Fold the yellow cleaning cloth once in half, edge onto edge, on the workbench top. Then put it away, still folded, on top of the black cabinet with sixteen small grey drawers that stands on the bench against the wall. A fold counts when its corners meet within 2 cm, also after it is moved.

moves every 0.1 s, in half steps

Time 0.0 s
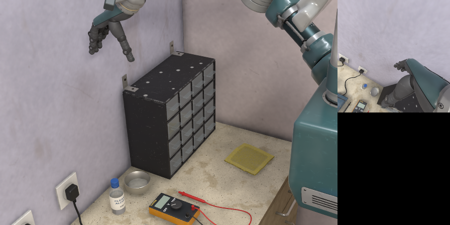C532 R457623526499600499414500551096t515488623i521606624m504606625r487607622l472604602e554593545

R501500496
hold
R500510490496498499500
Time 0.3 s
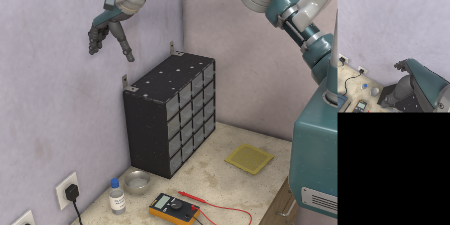C532 R457623526499600499414500551096t515488623i521606624m504606625r487607622l472604602e554593545

R498522482488496499500
R498540469481494499500
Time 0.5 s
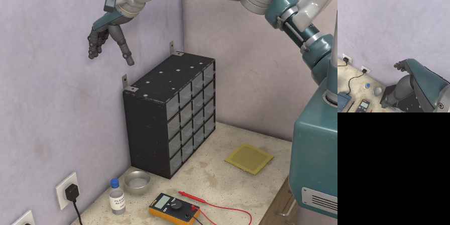C532 R456626523500600494413503550096t515488623i521606624m504606625r487607622l472604602e553594546

R496554458472494497500
R498566444462494498500e492544521
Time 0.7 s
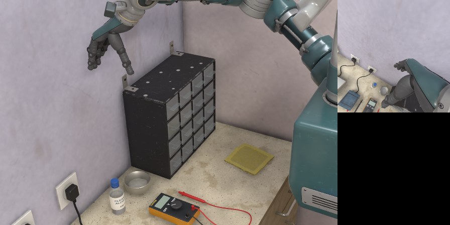C532 R456632519501599484412509547096t515488623i521606624m504606625r487607622l472604602e553598547

R500574434454492496500e493554524
R507578421445494495500e495564528
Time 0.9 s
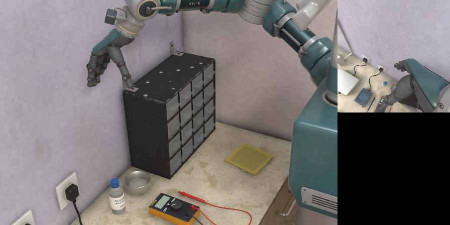C532 R456637513502596472411515544096t515488623i521606624m504606625r487607622l472604602e552602550

R513578413439496493500e496576529
R519574408431500490500e501582530
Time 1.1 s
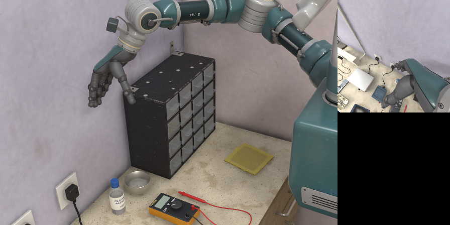C532 R457647502505585448411528536096t515488623i521606624m504606625r487607622l472604602e552609552

R523566406424502490500e505594531
R529554408417508485500e511600530
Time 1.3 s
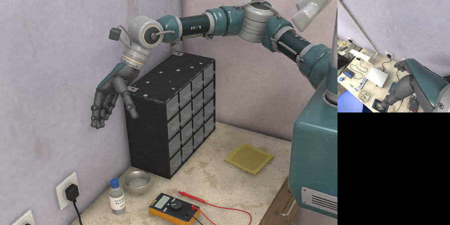C532 R459653492508568427413540528096t515488623i521606624m504606625r487607622l472604602e552618555

R532542414412514482500e516606526
R533530426410520478500
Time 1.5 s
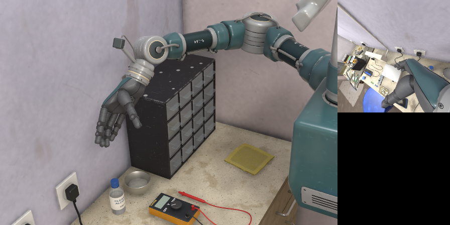C532 R462656483507542409417553518096t515488623i521606624m504606625r487607622l472604602e554628558

R531522439408524474500
R529514457407528468500e541610515
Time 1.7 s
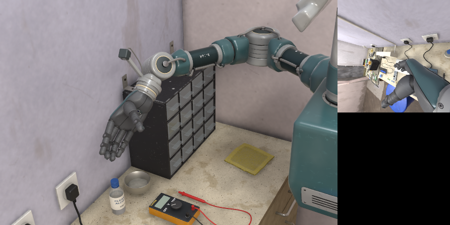C532 R465657477501511401424564506096t515488623i521606624m504606625r487607622l472604602e557639560

R523512477407532461500e549602510
R518512498410536458500e559598507
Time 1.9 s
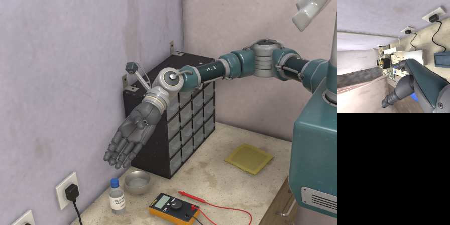C532 R466656476489479403433574492096t515488623i521606624m504606625r487607622l472604602e562649561

R517522514415540454500e564592504
R513532529417542451500e569586500
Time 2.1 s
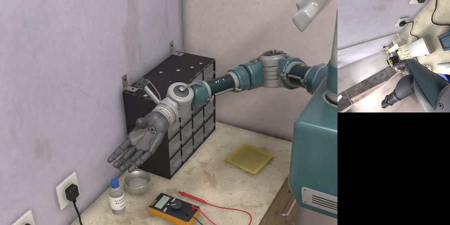C532 R467658479471455416443579478096t515488623i521606624m504606625r487607622l472604602e568658562

R514544539422540447500e572580495
R516556546428540446500e573574491
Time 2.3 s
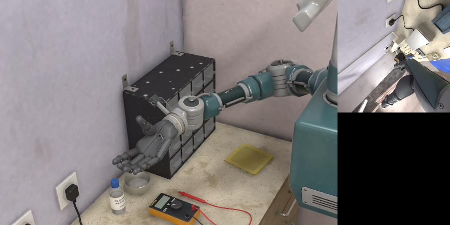C532 R468662484450442435454581463096t515488623i521606624m504606625r487607622l472604602e575666562

R521568547434540445500e574564489
R526576546438538446500e573554488
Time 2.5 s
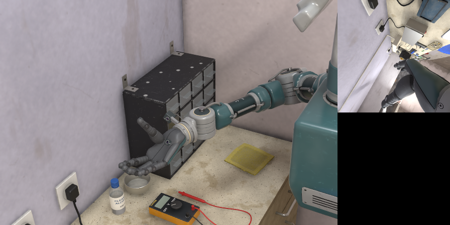C532 R469669490432441457463579450096t515488623i521606624m504606625r487607622l472604602e582672561

R531582542444534448500
R536586536450532450500
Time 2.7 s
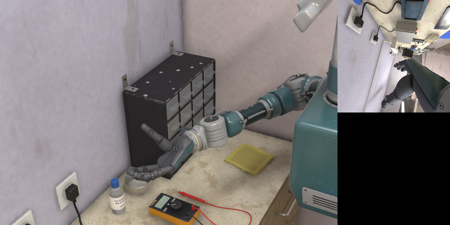C532 R472678496418448477470574439096t515488623i521606624m504606625r487607622l472604602e589677559

R540584531458530453500
R541578522463526456500e555520488
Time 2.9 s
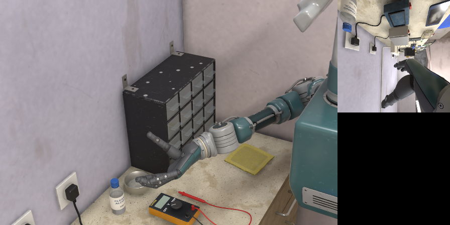C532 R476687499409460493475569432096t515488623i521606624m504606625r487607622l472604602e595680558

R542568517469522461500e550516489
R540562509474518467500
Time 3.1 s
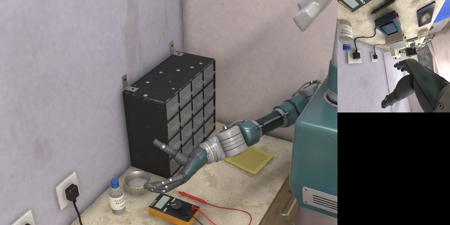C532 R480695501404472504479564426096t515488623i521606624m504606625r487607622l472604602e600681557

R535550506480514473500
R528536503485510480500
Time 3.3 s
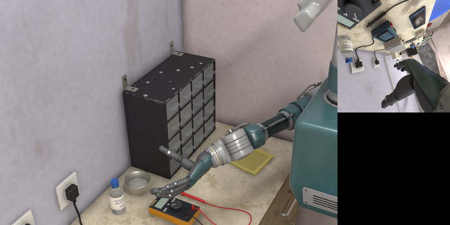C532 R483700502402481510481560423096t515488623i521606624m504606625r487607622l472604602e604683556

R519522501490506486500
R510512500496504492500
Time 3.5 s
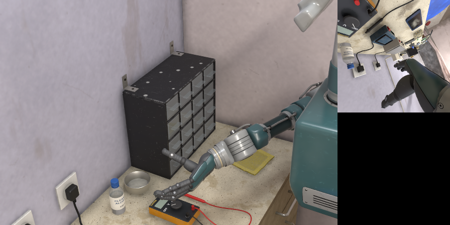C532 R485702503402486512482559421096t515488623i521606624m504606625r487607622l472604602e606682556

hold
R500500497
hold
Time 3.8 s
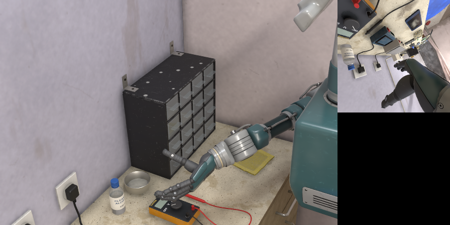C532 R485703503402486513482559421096t515488623i521606624m504606625r487607622l472604602e606682556

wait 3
R501498496
R502498494
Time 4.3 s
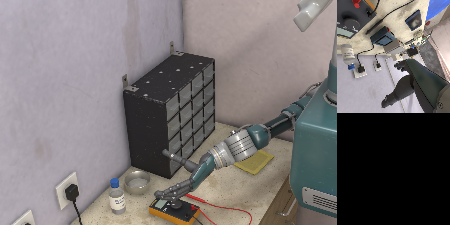C532 R485702503402486512482559421096t515488623i521606624m504606625r487607622l472604602e606682556

hold
hold
hold
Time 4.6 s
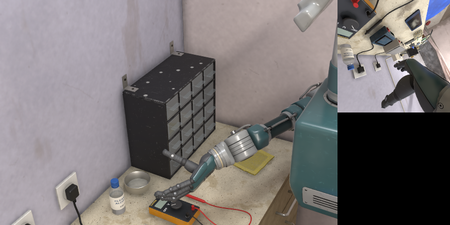C532 R485702503402486512482559421096t515488623i521606624m504606625r487607622l472604602e606682556

R508500503488510499500
R517502510474520499500
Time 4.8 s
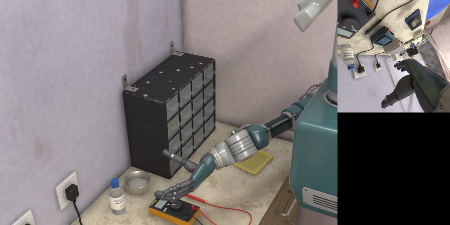C532 R485702503402487515480557420096t515488623i521606624m504606625r487607622l472604602e607684555

R530504519467526498500
R536506526468528500500
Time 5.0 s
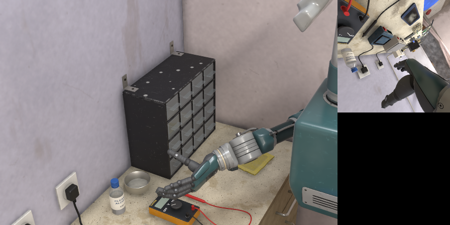C532 R488703505404490525473547416096t515488623i521606624m504606625r487607622l472604602e613689550

R536508528470528498500
R536510528470528498500
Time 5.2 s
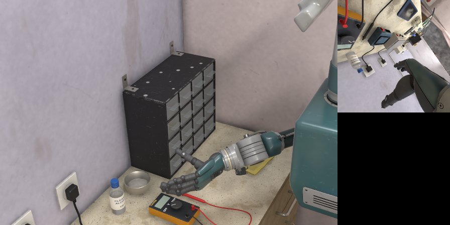C532 R492704509406494535466538414096t515488623i521606624m504606625r487607622l472604602e620692544

R535508530470528498500
R535510530470528498500
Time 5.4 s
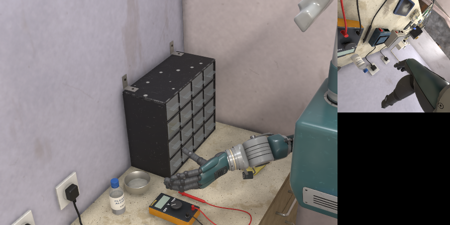C532 R496705512410499544458529414096t515488623i521606624m504606625r487607622l472604602e626695538

R535510530470528498500
R536508528468528500500
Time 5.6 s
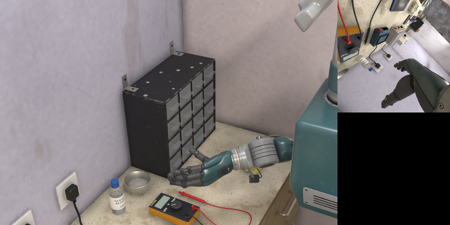C532 R500707516415505552450520416096t515488623i521606624m504606625r487607622l472604602e631698532

R536508528468528500500
R535508530470528498500
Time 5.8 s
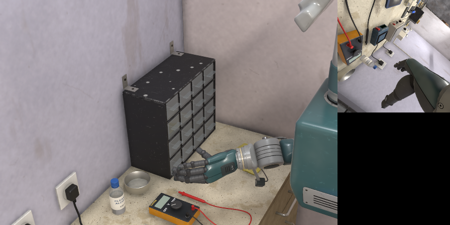C532 R504708519420511559442511419096t515488623i521606624m504606625r487607622l472604602e636700525

R534510532470526498500e539514432
R534510532470526498500e533512433
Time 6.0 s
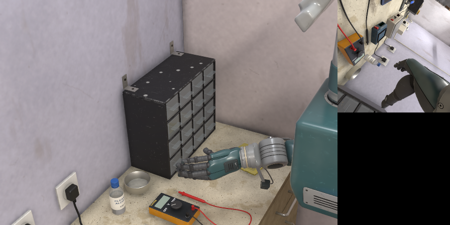C532 R507709523426518564435503424096t515488623i521606624m504606625r487607622l472604602e639701519

R535510530470528498500e531508436
R534510532471528499500e525506444
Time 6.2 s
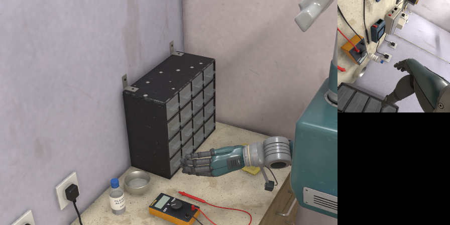C532 R511710526432526569428495431096t515488623i521606624m504606625r487607622l472604602e642702513

R534512532470528498500e521506446
R533512533470528498500
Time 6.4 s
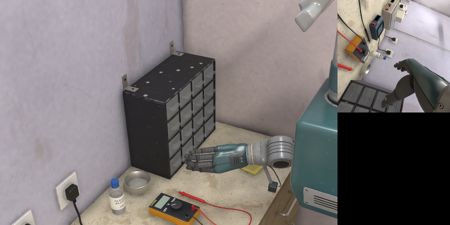C532 R515712530439534572422488439096t515488623i521606624m504606625r487607622l472604602e644703508

R533510533470528498500
R533512533470526498500
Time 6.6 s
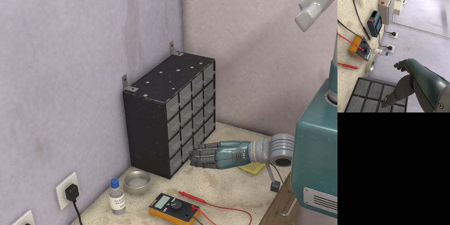C532 R519713533446542573416483448096t515488623i521606624m504606625r487607622l472604602e646703503

R534512532468526500500
R534514534470526498500
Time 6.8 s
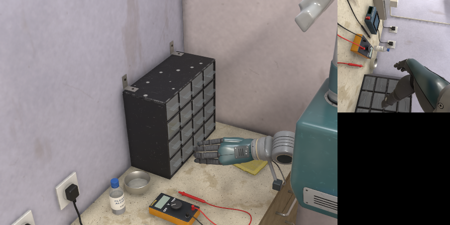C532 R523715537453550572412478458096t515488623i521606624m504606625r487607622l472604602e647703500

R533514533470528498500
R533514533470528498500
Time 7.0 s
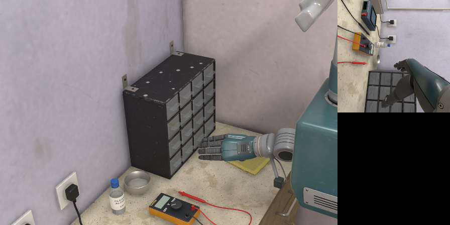C532 R526717540460558570409474469096t515488623i521606624m504606625r487607622l472604602e647703497

R533516533470528498500
R533516536470526498500
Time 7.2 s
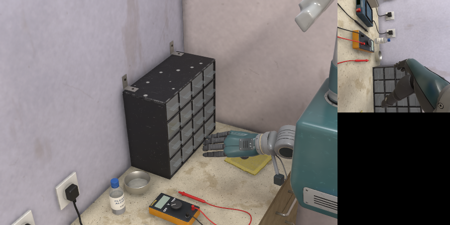C532 R530719544467566567406472481096t515488623i521606624m504606625r487607622l472604602e647704494

R535516537470526498500
R535516537470526498500
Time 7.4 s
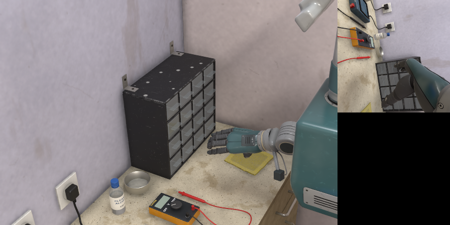C532 R534721548473573562405471492096t515488623i521606624m504606625r487607622l472604602e646704493

R533518536468528497500
R533518536468528497500
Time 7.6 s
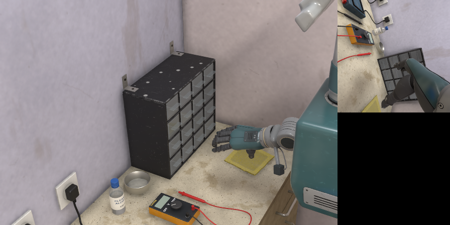C532 R538723551479580556404471505096t515488623i521606624m504606625r487607622l472604602e646705493

R533518536470526498500
R535520537470526498500
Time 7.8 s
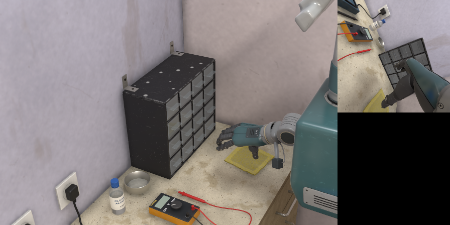C532 R542725555484586548405473517096t515488623i521606624m504606625r487607622l472604602e645705493

R535520537470526498500
R534520539470528498500
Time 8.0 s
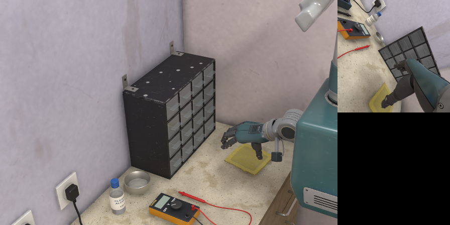C532 R546727558488591540407476528096t515488623i521606624m504606625r487607622l472604602e644706494

R534520539470528498500
R535522537470526498500
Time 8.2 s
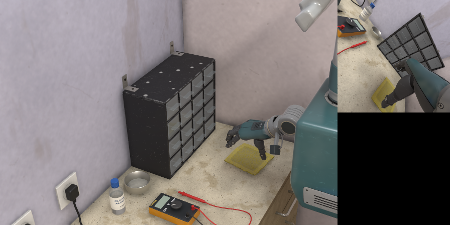C532 R549729562492595530410480540096t515488623i521606624m504606625r487607622l472604602e643706496

R535522537470526498500e484506518
R536522538468526497500e483508520
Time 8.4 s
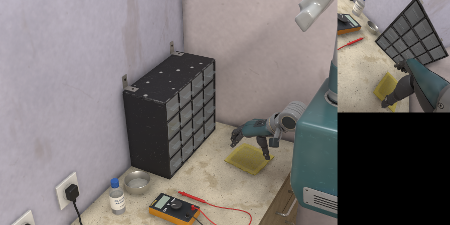C532 R553732565495598521414485549096t515488623i521606624m504606625r487607622l472604602e642707498

R533520536468528497500e481506523
R531520532472526497500e485504524
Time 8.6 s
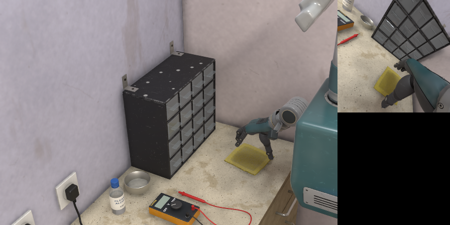C532 R557734569497600509419492559096t515488623i521606624m504606625r487607622l472604602e640708500

R524518525481516499500e493500517
R518514516
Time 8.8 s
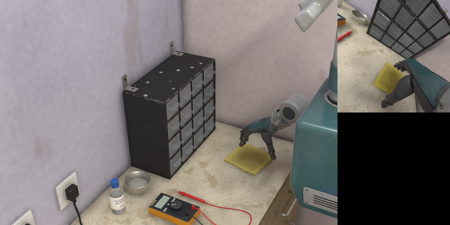C532 R560736571498600502424497564096t515488623i521606624m504606625r487607622l472604602e639708502

R509506509
hold
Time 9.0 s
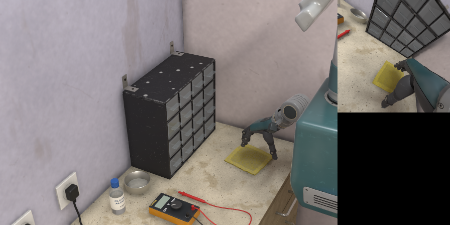C532 R561737572498600501424498565096t515488623i521606624m504606625r487607622l472604602e639707502

hold
hold
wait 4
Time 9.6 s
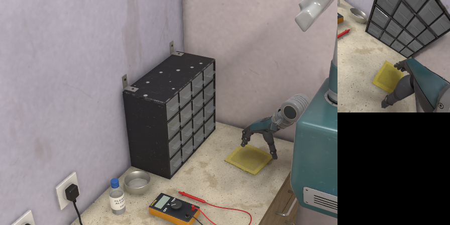C532 R561737573498600501424498565096t515488623i521606624m504606625r487607622l472604602e639707502

R498500499t502511502m500487501r500491501l500491505
Ri501489503m500484501r499484503l497487506
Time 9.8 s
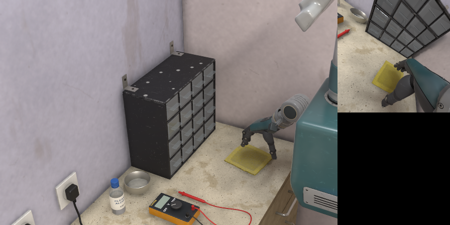C532 R561737573498600501424498565094t516494625i521605624m504599626r487602622l472600605e639707502

Rt502512501i502484504m499486501r497484503l496486506
Rt502510500i503484504m498491503r496484501l497486505
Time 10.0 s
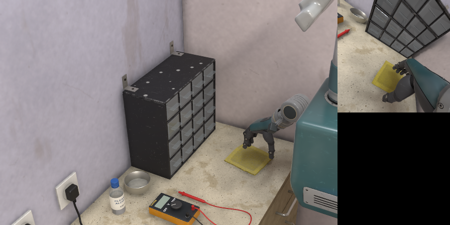C532 R561737573498600501424498564077t517501625i523593628m503591627r485591625l468591609e639708502

Ri501484502m499492503r498484500l498486503
Ri500484501m499491502r500485499l499486503
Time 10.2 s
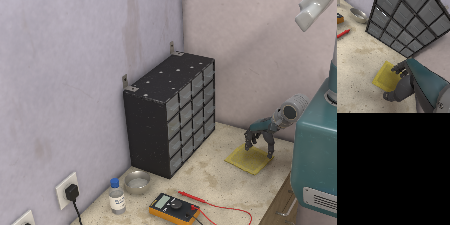C532 R561737573498600501424498564065t518505625i523584629m503586629r484580624l468581611e639708502

Ri499484500m500488500r502485498l501486502
Ri499484499m500488500r502485497l503487500
